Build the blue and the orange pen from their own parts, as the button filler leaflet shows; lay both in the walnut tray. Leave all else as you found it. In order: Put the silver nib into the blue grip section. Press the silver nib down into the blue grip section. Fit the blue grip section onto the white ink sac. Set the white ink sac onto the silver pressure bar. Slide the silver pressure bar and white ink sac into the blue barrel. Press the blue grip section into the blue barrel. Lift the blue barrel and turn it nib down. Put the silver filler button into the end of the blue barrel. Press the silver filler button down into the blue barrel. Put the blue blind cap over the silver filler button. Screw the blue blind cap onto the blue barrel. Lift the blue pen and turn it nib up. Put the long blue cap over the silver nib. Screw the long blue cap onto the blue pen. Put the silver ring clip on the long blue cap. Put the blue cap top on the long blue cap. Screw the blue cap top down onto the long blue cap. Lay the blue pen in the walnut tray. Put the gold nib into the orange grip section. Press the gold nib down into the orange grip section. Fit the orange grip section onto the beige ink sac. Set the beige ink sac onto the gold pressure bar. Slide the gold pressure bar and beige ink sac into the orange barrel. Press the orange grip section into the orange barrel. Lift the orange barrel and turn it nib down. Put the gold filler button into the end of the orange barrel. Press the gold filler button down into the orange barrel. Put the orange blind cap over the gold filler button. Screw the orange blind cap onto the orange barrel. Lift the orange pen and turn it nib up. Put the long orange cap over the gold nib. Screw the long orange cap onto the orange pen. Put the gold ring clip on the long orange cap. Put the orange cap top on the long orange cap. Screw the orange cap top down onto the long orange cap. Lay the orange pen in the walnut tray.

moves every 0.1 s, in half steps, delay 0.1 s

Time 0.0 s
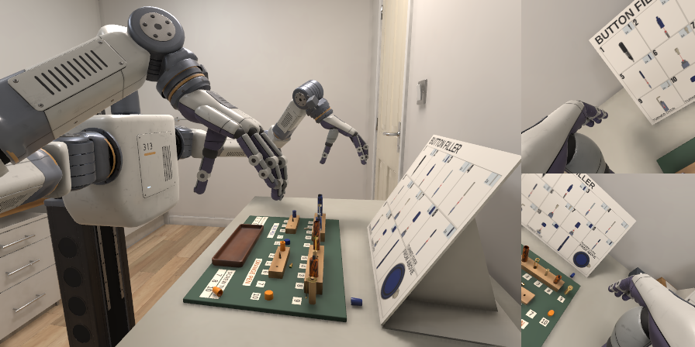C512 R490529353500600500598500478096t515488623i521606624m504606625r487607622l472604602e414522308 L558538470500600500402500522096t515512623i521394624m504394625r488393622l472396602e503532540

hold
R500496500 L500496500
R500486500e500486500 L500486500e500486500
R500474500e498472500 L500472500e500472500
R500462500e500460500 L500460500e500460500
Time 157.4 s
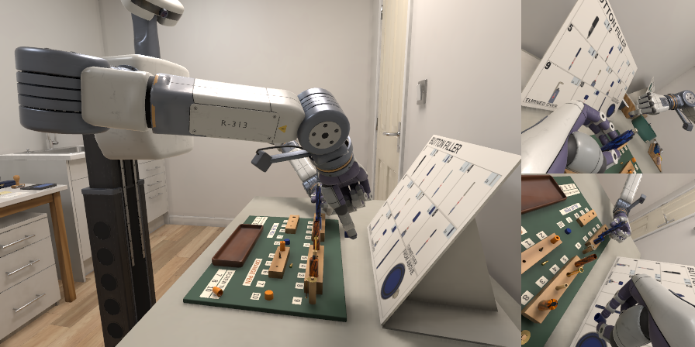C512 R537551378531594486525506597001t515534624i516556626m507545565r490542557l478541552e441493344 L536560442442500419419499558010t515466625i524441625m506441625r490457556l478458551e511517553

R499460579449508515500
R500472573435512513500e579438540 Le500498500
R498478568429514500500
R496484566429512486500
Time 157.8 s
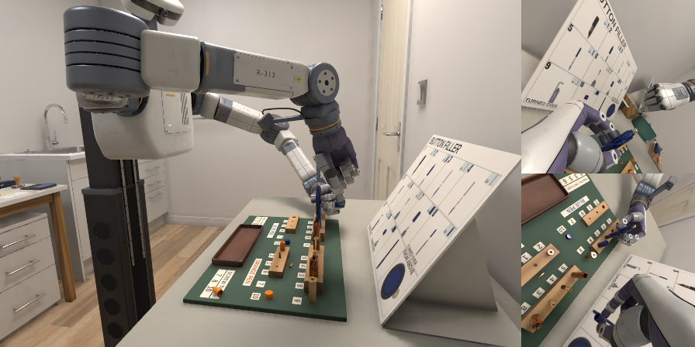C512 R536544391522584451528543586001t515534624i516556626m507545565r490542557l478541552e451485349 L536560442442500419419499558010t515466625i524441625m506441625r490457556l478458551e511517553

R495490566436510468500
R495492564444504454500
R493494562456494443500
R491496559467486437500
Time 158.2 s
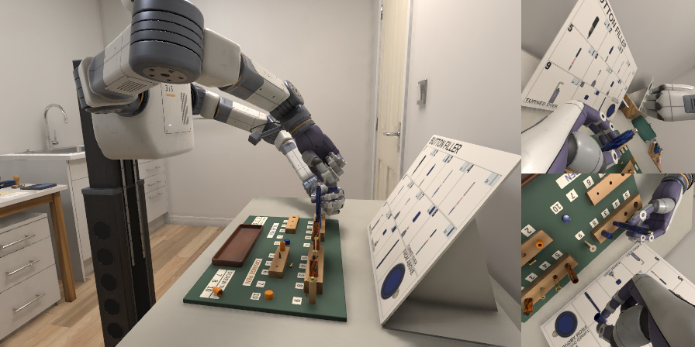C512 R535540403535547419547566559001t515534624i516556626m507545565r490542557l478541552e467478360 L536560442442500419419499558010t515466625i524441625m506441625r490457556l478458551e511517553

R490498555477478434500e527528524
R493498551487468434500e514534514
R493500549497460435500e502538498
R491502547505454438500e488542486 Le500498500
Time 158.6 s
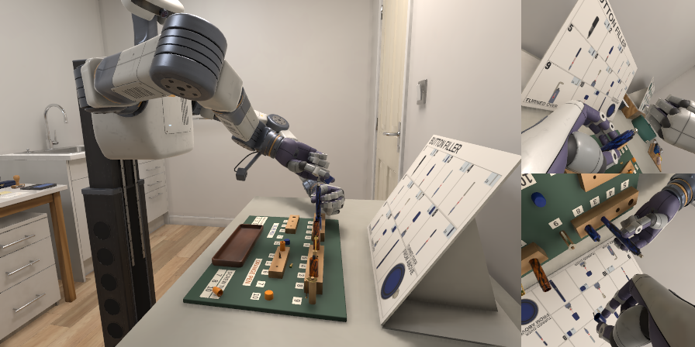C512 R535538415564512424564547561001t515534624i516556626m507545565r490542557l478541552e473483366 L536560442442500419419499558010t515466625i524441625m506441625r490457556l478458551e511517553

R491504545510448445500e466556467
R494504542513440449500e437576448
R495504536515438456500e427566445
R495506534514436462500e430552453
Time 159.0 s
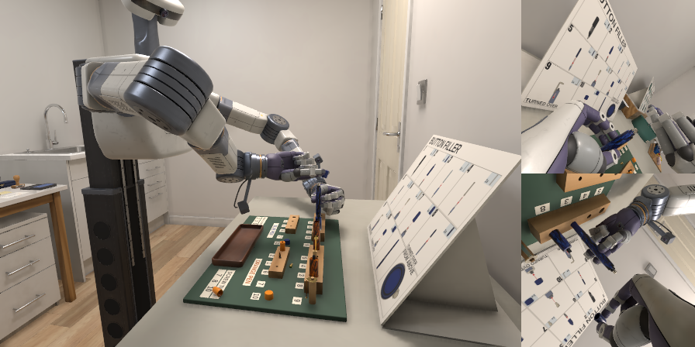C512 R534538426588488454548517586001t515534624i516556626m507545565r490542557l478541552e466495360 L536560442442500419419499558010t515466625i524441625m506441625r490457556l478458551e511517553

R497512536513436467500
R499518538510438473500
R500524538507448481500
R501528533504460488500e508520511
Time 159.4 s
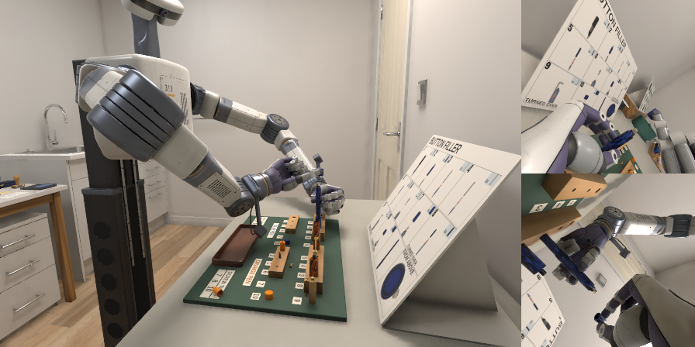C512 R533540436595470493507502600001t515534624i516556626m507545565r490542557l478541552e457503354 L536560442442500419419499558010t515466625i524441625m506441625r490457556l478458551e511517553

R501526522503476494500e505520509
R501518510500490498500t502508498e501516506
R501508504500496498500
hold
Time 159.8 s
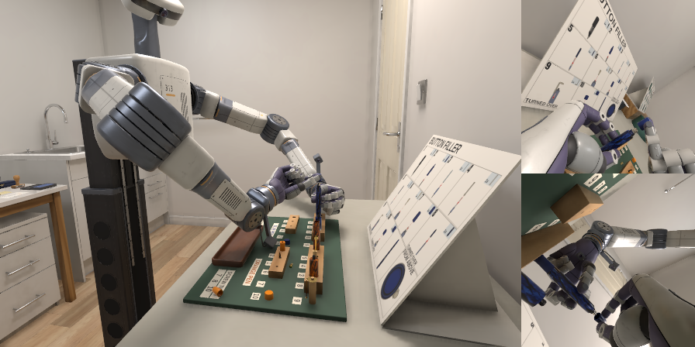C512 R533544441594466508492500600001t516535624i516556626m507545565r490542557l478541552e458508356 L536560442442500419419499558010t515466625i524441625m506441625r490457556l478458551e511517553

hold
R500500498
hold
hold
hold
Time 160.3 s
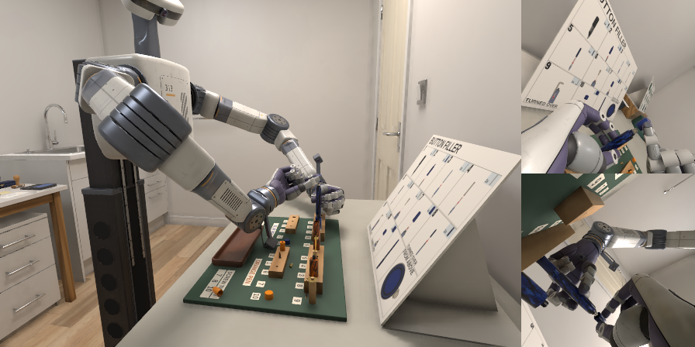C512 R533544441594466508492500600001t516535624i516556626m507545565r490542557l478541552e458508356 L536560442442500419419499558010t515466625i524441625m506441625r490457556l478458551e511517553

R500502500
R498506500
R498508500
R498512498 Lt500490497i499504499
R500512498
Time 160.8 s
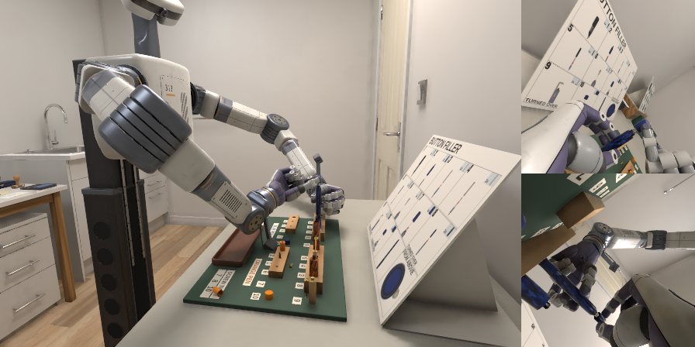C512 R532545441594466508492500600001t516535624i516556626m507545565r490542557l478541552e458508356 L536560442442500419419499558010t515466625i524441625m506441625r490457556l478458551e511517553

R500510500
R500506500
hold
hold
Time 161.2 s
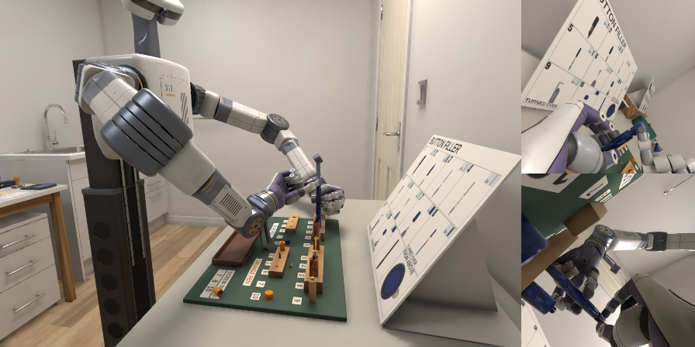C512 R532547441594466508492500600001t516535624i516556626m507545565r490542557l478541552e458509357 L536560442442500419419499558010t515466625i524441625m506441625r490457556l478458551e511517553

Rt500505498i501495498
Rt500502500i500498500
Rt500499500i500501500
Rt500497500i499503500
Rt500495500i499505500
Rt500491500i499511499m500500502r500499504l500499503
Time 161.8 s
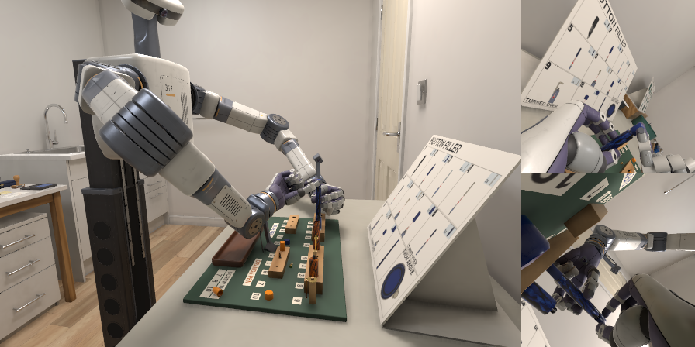C512 R532547441594466508492500600006t516532624i516559626m507545565r490542557l478541552e458509357 L536560442442500419419499558010t515466625i524441625m506441625r490457556l478458551e511517553

Rt500495500i500509499m500497505
Ri500505500m500498505
Rm500500503r500500502l501498503
Rm500500502r500500502
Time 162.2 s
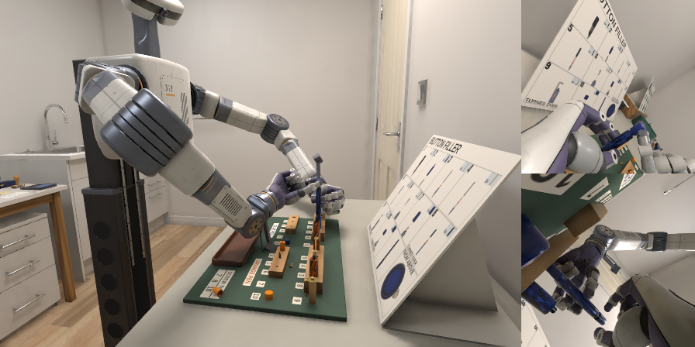C512 R532547441594466508492500600014t516526624i515568626m507543569r490541562l479539556e458509357 L536560442442500419419499558010t515466625i524441625m506441625r490457556l478458551e511517553

Rm500500502r500500502l501499503
Rm500499503r500500502
Rm500500502r500500502
Rm500500502r500500502l500501501
R500498500
R500488500m500501502
R500476500l500500501
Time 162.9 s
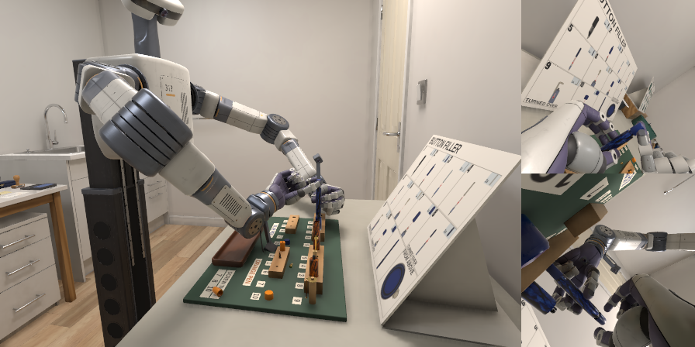C512 R532547441594466508492500600014t516526624i515567626m507542573r490541565l479539559e458509357 L536560442442500419419499558010t515466625i524441625m506441625r490457556l478458551e511517553

R500466500
R500460500
R502466500
R500476500
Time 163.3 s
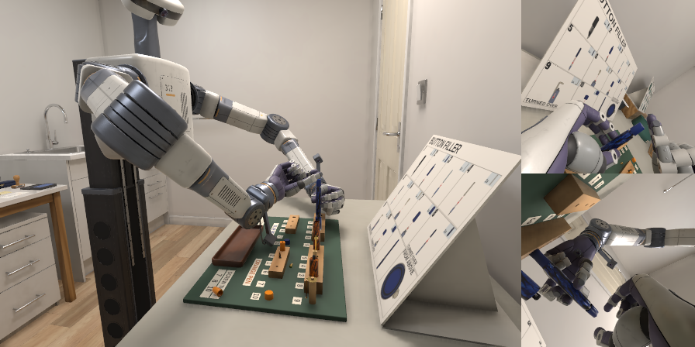C512 R532541441594466508492500600014t516526624i515567626m507543574r490541566l478539560e457506355 L536560442442500419419499558010t515466625i524441625m506441625r490457556l478458551e511517553

R500488500
R500494500
Re504494501
hold
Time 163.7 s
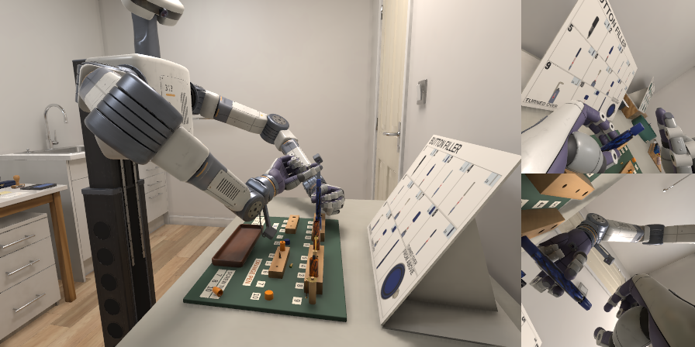C512 R532537441594466508492500600014t516526624i515567626m507543574r490541566l478539560e456504354 L536560442442500419419499558010t515466625i524441625m506441625r490457556l478458551e511517553

hold
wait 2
Rt499499500i500502500
Rt499491502i500511502m499501512
Rt499477502i501524502m498513534
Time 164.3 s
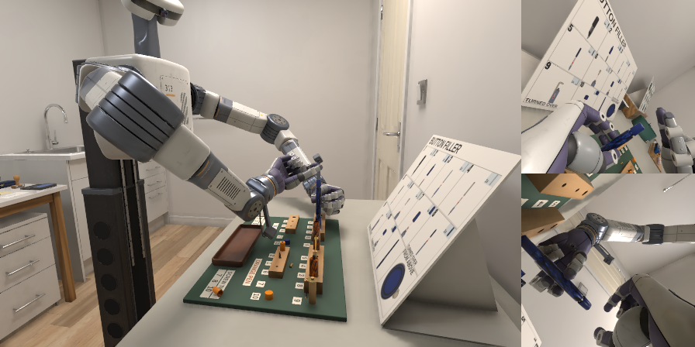C512 R532537441594466508492500600014t515526624i515568626m507543574r490541566l478539560e456504354 L536560442442500419419499558010t515466625i524441625m506441625r490457556l478458551e511517553

Rt500468500i505531499m497537547
Rt501471497i505525496m498554536
Ri507515496m502549516
Rt500492498m503530503
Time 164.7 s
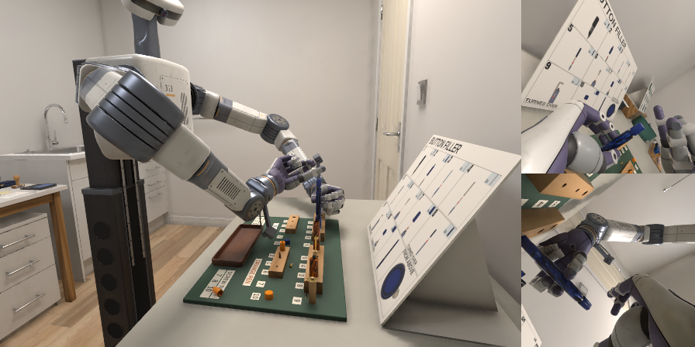C512 R532537441594466508492500600077t515496625i519598626m504576623r490541566l478539560e456504354 L536560442442500419419499558010t515466625i524441625m506441625r490457556l478458551e511517553

Rm502513500
hold
R500500502501506504500t500512502i501491500m500489500 Lt501484494i498508497m500506497r500500501l501500501
R502498502505514509500 Lt502478491i498511496m500509496
